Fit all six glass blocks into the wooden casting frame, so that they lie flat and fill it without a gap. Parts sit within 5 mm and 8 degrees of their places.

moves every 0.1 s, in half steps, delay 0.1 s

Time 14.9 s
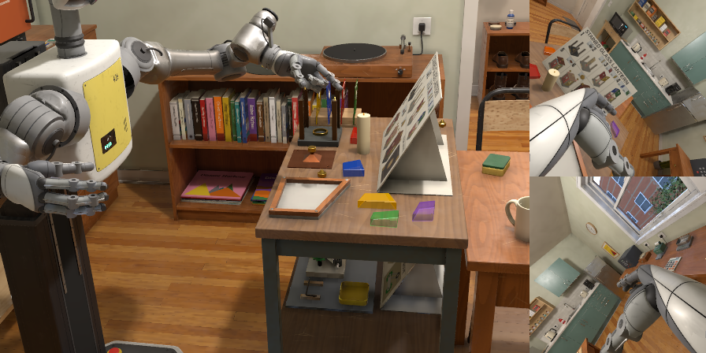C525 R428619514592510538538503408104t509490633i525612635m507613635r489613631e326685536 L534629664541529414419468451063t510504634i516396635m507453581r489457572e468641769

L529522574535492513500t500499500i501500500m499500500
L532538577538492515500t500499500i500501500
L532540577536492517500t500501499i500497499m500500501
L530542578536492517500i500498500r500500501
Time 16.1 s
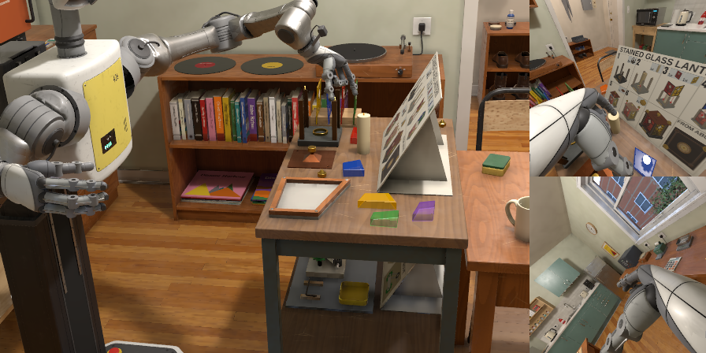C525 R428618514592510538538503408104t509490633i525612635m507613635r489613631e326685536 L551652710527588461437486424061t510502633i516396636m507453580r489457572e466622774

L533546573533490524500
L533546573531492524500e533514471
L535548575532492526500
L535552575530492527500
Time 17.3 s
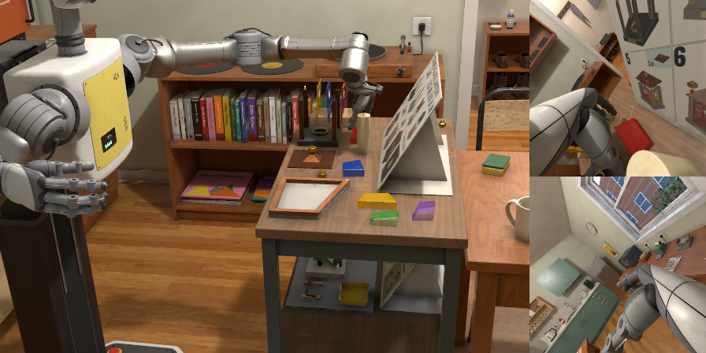C525 R428618514592510538538503408104t509490633i525612635m507613635r489613631e326685537 L567689751483598512451502413061t510502633i516396636m507453580r489457572e483630757

hold
hold
hold
hold
hold
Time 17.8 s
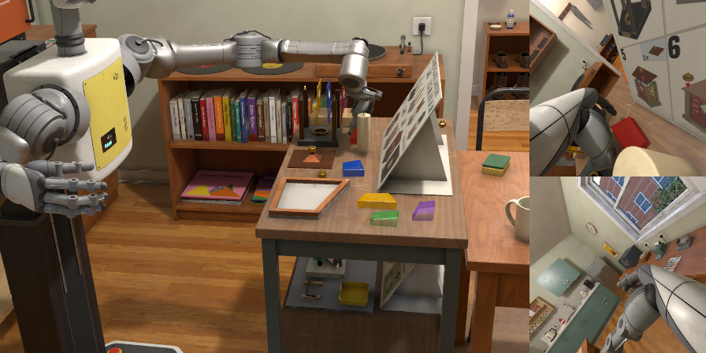C525 R428619514592510538538503408104t509490633i525612635m507613635r489613631e326685537 L567692751484598512451503413061t510502633i516396636m507453580r489457572e483631757

L496496501
L496494501
hold
hold
hold
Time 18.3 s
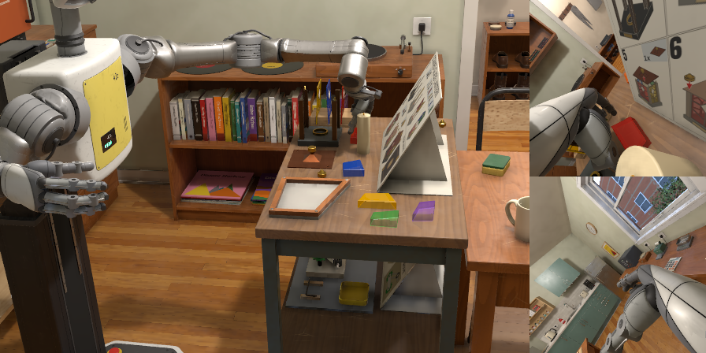C525 R428618514592510538538503408104t509490633i525612635m507613635r489613631e327685537 L567691751484598512451503413061t510502633i516396636m507453580r489457572e482631757

L500512500
L502524502500498500500t501497500i500501500
L502532502t501495500i500505500
L500528500500500500500t500490501i500508501m500500499r500500499
L498520498t501498501i499500500m500499500
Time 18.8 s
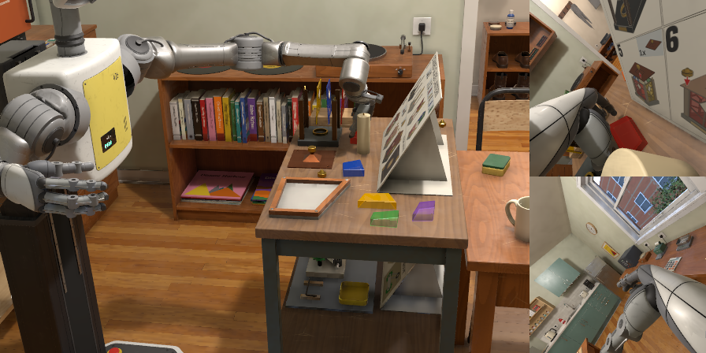C525 R428619514592510538538503408104t509490633i525612635m507613635r489613631e327685537 L568695751483598512452503412057t511499633i516398636m507453580r489457572e483633756

L498510500t501497500i500501499m500499500
L498504500t500497499i500501499m500500501
Lt500497500i500503500
Lt500500501i500505500m500501500
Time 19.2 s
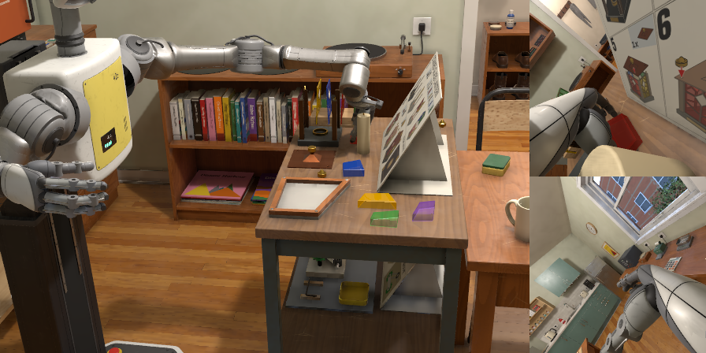C525 R428618514592510538538503408104t509490633i525612635m507613635r489613631e326685537 L568698751483598512452502412051t511494634i516402635m507452580r489457571e483635756

Lt501489500i501512500m500500498r500500499
Lt502475498i502525499m500500496r500500497
Lt503460492i503538494r500500497
L498494500t503463493i503536494m500500497r500500497
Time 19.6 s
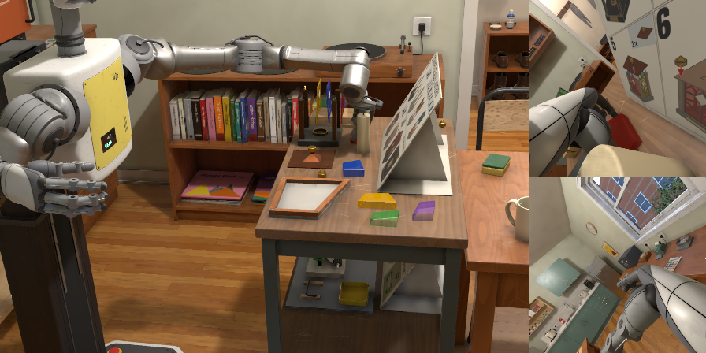C525 R428619514592510538538503408104t509490633i525612635m507613635r489613631e327685537 L568699751483598512452502413046t512492634i517406635m507453579r489457570e483635756

L498480500t502467495i502533496m500500497r500500497
L498460500t501472496i501528497m500500497r500500497e501490504
L498434500t501477497i501524498m500500497r500499497
L498414498t501480498i501521499m500500497r500499497
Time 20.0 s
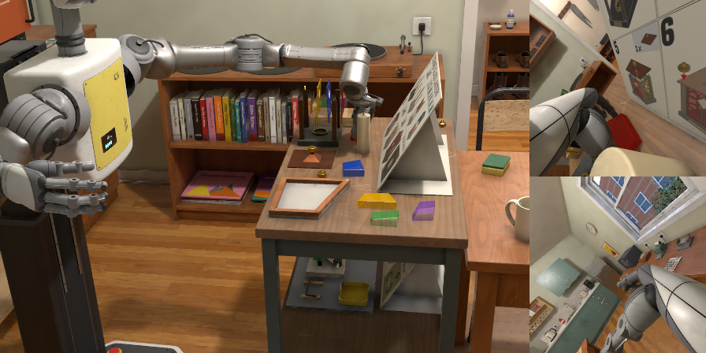C525 R428618514592510538538503408104t509490633i525612635m507613635r489613631e326685537 L568697751483598512452503413045t512490634i517406636m507453575r489457566e483633756

L498394498t501482498i501519499m500500497r500499497
L498386498t501482499i501518499m500500497r500499497
L498382498t501482499i501519499m500500497e505430503
L492388489500504500500t501481499m500499497r500499499e505436503
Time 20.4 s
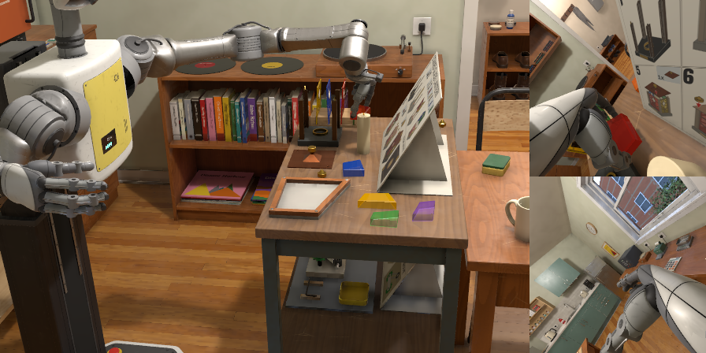C525 R428618514592510538538503408104t509490633i525612635m507613635r489613631e326685536 L568676751484598512452503413046t512491634i517406636m507453571r489455562e483624758

L476408464500516502500t501479498i500521499r500498499
L462438434500528502500t501477498i500522498m500499499
L451474416500534500500t502477498i501523498
L447502409500538500500t501476497i501524498
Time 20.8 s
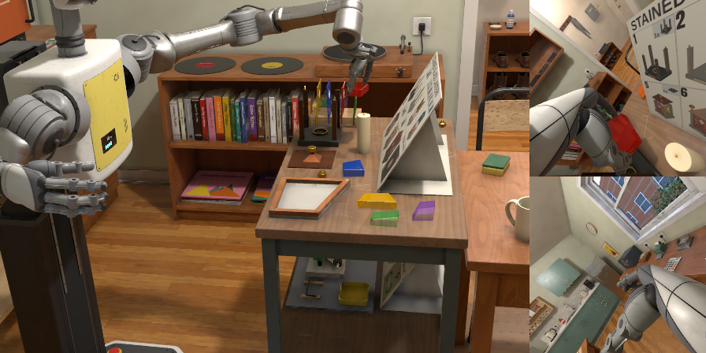C525 R428618514592510538538503408104t509490633i525612635m507613635r489613631e326685536 L565659747484598513445503416046t512491634i517406636m507452568r489454560e481614760

L446520405498540502500t501476497i501523498
L446526405498540502500t501477497
L445528407498540502500t501478498i501522499
L445528407498540502500t501478498
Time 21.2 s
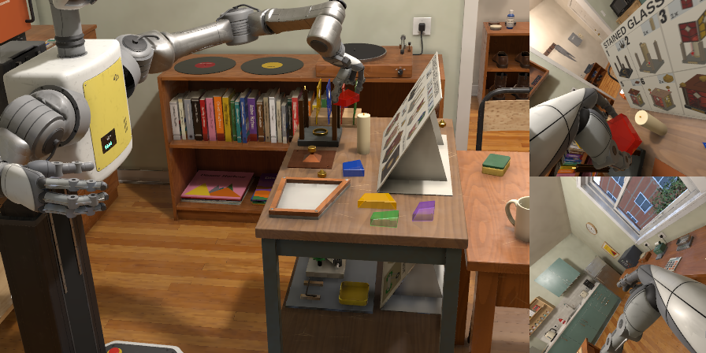C525 R428618514592510538538503408104t509490633i525612635m507613635r489613631e326685536 L555659728489598518425503434046t512491634i516406635m507452568r489453560e478614763

L444528405498538502500t501479499i501520499e509526492
L444530405498538500500t501478498i502522498
L444530405498540500500t501475498i502525498
L444528405498540502500t502473496i502527497
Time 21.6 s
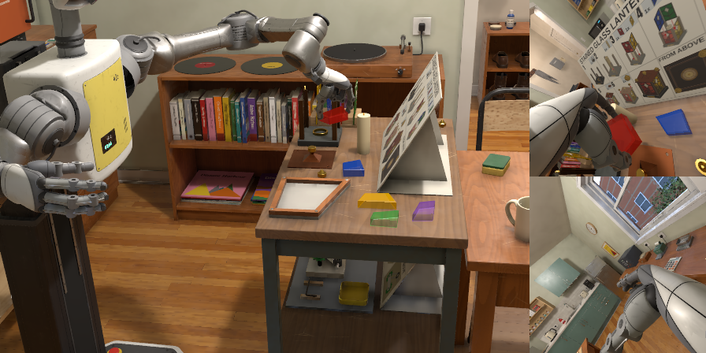C525 R428619514592510538538503408104t509490633i525612635m507613635r489613631e326685536 L544666706495598520408503460046t512491634i516406636m507452568r489453560e479619762

L445528407498540502500t502473496
L447528407498540500500t502473497
L447528407498540500500t501474497i501525497
L445528407498540502500t501476498i501524498
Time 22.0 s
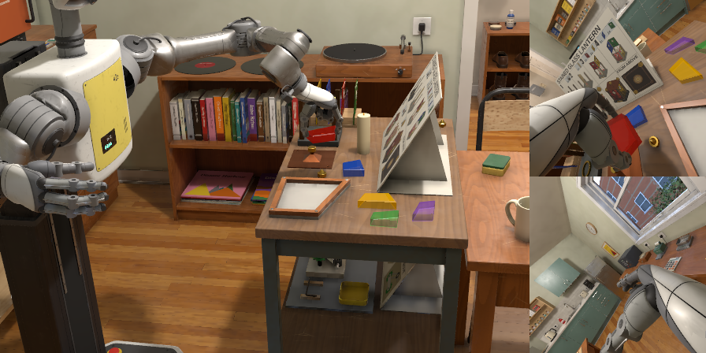C525 R428619514592510538538503408104t509490633i525612635m507613635r489613631e326685536 L533672687501598521401503488046t512491634i517406636m507452568r489453560e483623758

L445526409498540502500t501477498i501522498
L445526411498538500500t501478498i501521498
L448528414498536500500t501478498e525534452
L451532420500534500500t501477498e523540453
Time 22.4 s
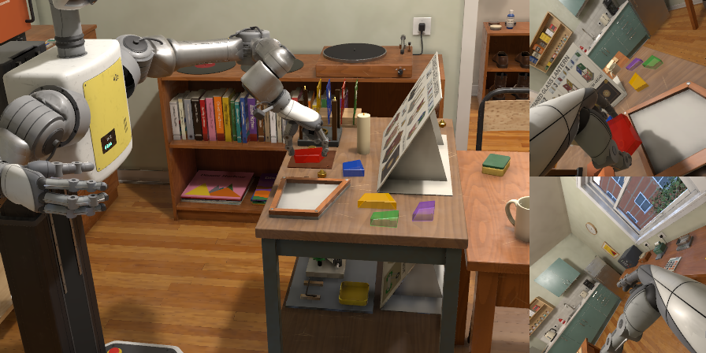C525 R428619514592510538538503408104t509490633i525612635m507613635r489613631e326685536 L523678668506598520401503516046t512491634i516406636m507452568r489453560e489628750

L463538438500528500500t501478498
L473540458498520500500t501478498i501520499
L486538480t501479498
L493530495t501479498i501519499
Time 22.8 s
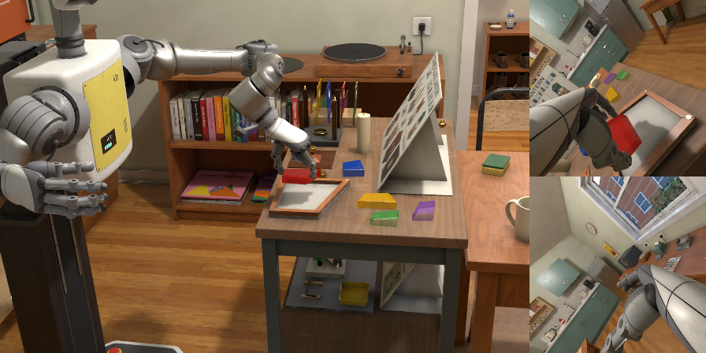C525 R428619514592510538538503408104t509490633i525612635m507613635r489613631e326685536 L516686654509598519407502536046t512491634i517406636m507452568r489453560e493635742

L496516503t501479498i501520499
L498502502t501478498i501521498
Lt501477498i501522498
Lt501477498
Lt501477498
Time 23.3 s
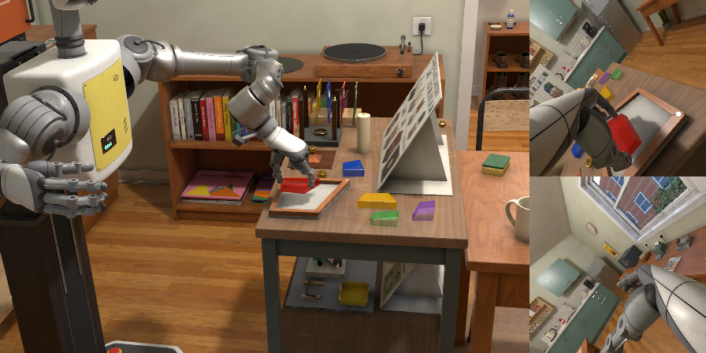C525 R428619514592510538538503408104t509490633i525612635m507613635r489613631e326685536 L515691653509598518407502536046t512491634i517406636m507452568r489453560e492638741

Lt501478498i501521499
Lt501479498i501520499
Lt501479498
L498498502t501478498i501522498
Lt501477498
Lt501476498i501523498
L498498502t501477498i501522498
Lt501477498
Lt501478498i501521498
L498500500502502498500t501478498
L496504499503502495500t502478498i501520499
L493506497503500495500t502479498
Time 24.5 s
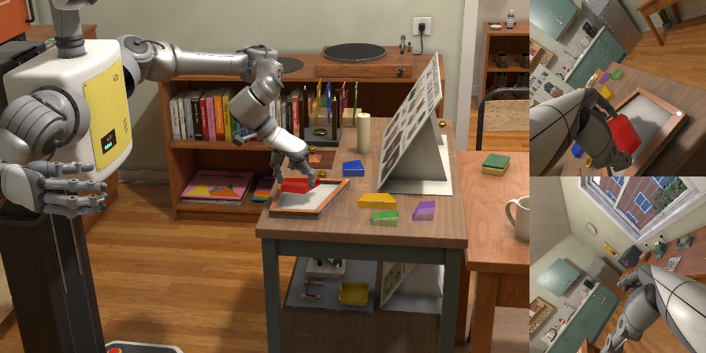C525 R428619514592510538538503408104t509490633i525612635m507613635r489613631e326685536 L515691653510598518407503537046t512491634i517406635m507452568r489453560e492638741

L496506499t502480498i501519499
L496508501502500500500t502479499i501520499
L498508502t502479498
L498508502t502479498i501521498
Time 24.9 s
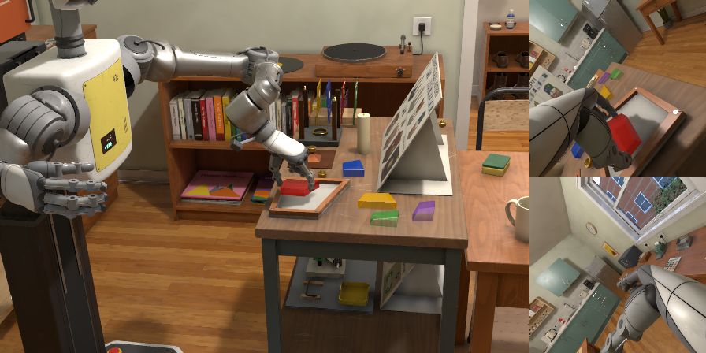C525 R428619514592510538538503408104t509490633i525612635m507613635r489613631e326685536 L514693653512597520407504537046t512491634i517406636m507452568r489453560e493639740

L498506500t502477498i501523498
L498506500t501487500i500513500
Lt500499500i500501500
Lt500501500i500499500
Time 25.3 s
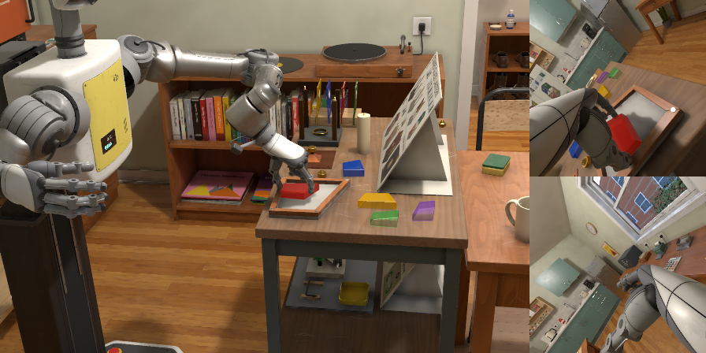C525 R428619514592510538538503408104t509490633i525612635m507613635r489613631e326685536 L514695653512597520407503537047t512491634i517406636m507452568r489453560e493640740

Li500499500
Li500499500
Lt500501500
Lt499504500i500496500
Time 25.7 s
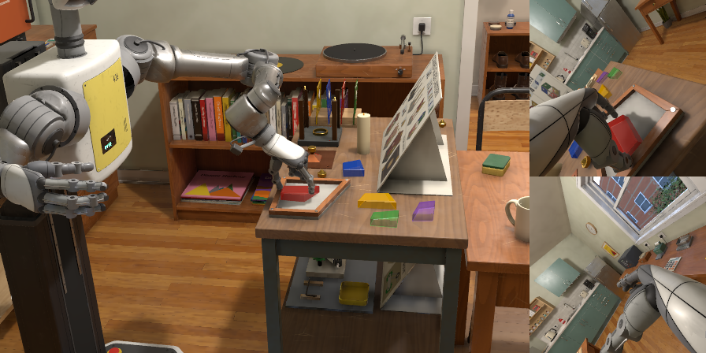C525 R428619514592510538538503408104t509490633i525612635m507613635r489613631e326685536 L514695653512597520407503537049t511493634i517404636m507452568r489453560e492640740

hold
Lt499504500m500501504r500502504
Li500499500m500501506r500503507
Lm500500506r500503507
Lm500500507r500501506
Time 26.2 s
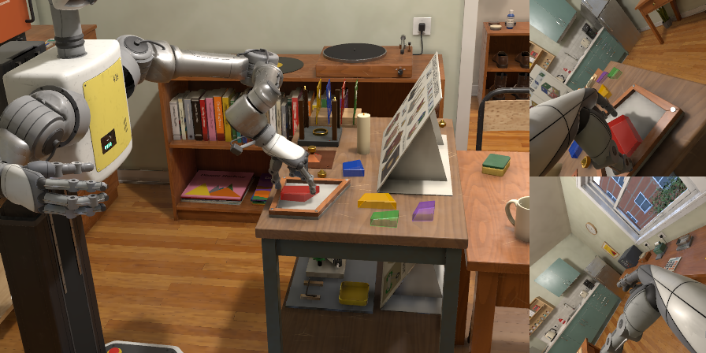C525 R428619514592510538538503408104t509490633i525612635m507613635r489613631e326685536 L515695653512597520407503537055t511497634i517401636m507453571r489455564e492640740

L498498502m500500506r500500504
Lr500500503
Lm500500502
Lt500501500
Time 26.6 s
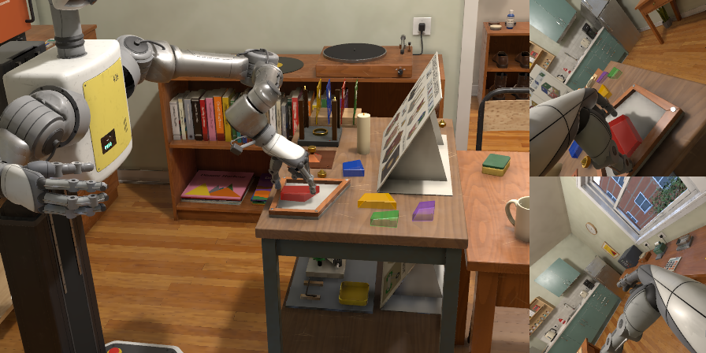C525 R428619514592510538538503408104t509490633i525612635m507613635r489613631e326685536 L515695653512597520407503537055t511498634i517400636m507453579r489456570e492640740

hold
L498492500
L498476500
L506464499496494501500
L524462495493484504500
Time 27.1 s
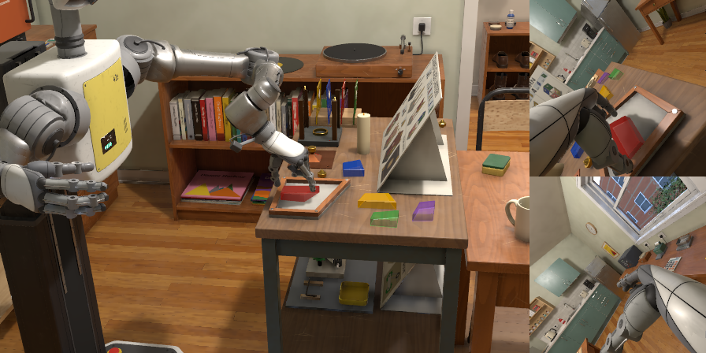C525 R428619514592510538538503408104t509490633i525612635m507613635r489613631e326685536 L515692653512597520407504537056t511499634i517400636m507453580r489456571e493639739

L537470491487474505500t500499500i499502500
L544480487485466505500i500503500
L548490486482464504500t500488501i500512501m500500498r500500499
L548494486482464504500t500499500i500501500m500500501r500500501
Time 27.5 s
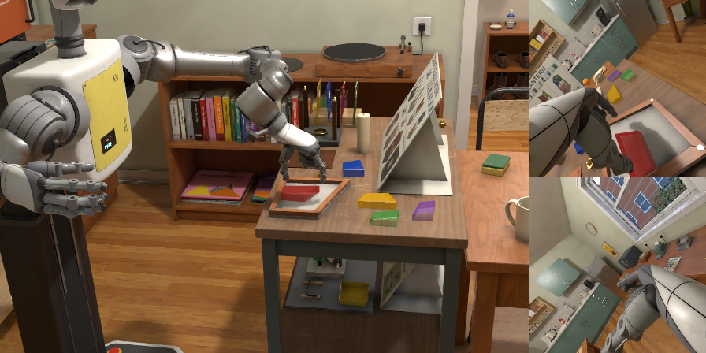C525 R428619514592510538538503408104t509490633i525612635m507613635r489613631e326685536 L521687651506599514402503521055t511498634i516402636m507453580r489456571e494638737

L547498489482464502500t500498500i500503500m500500501r500500501e504524477
L547498489482464500500t500504499i500494499r500500501e503526475
L546500487481464498500
L546498487481464498500
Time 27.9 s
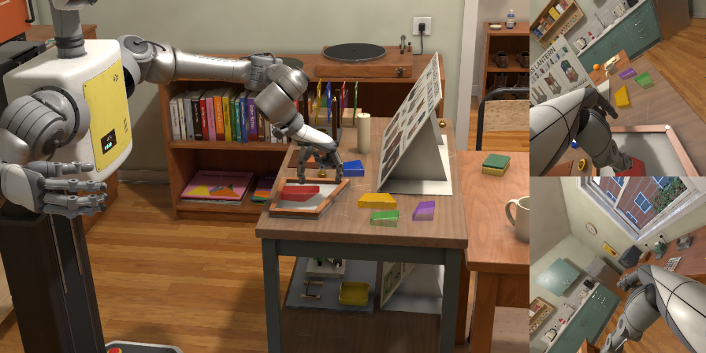C525 R428619514592510538538503408104t509490633i525612635m507613635r489613631e326685536 L532687647502600500400502491050t511495634i516405636m507453580r489456572e496642732

L546500487481464496500e509496476
L544500487483464495500e513484475
L544498487482464493500e515476475
L544498487482464493500e513488471
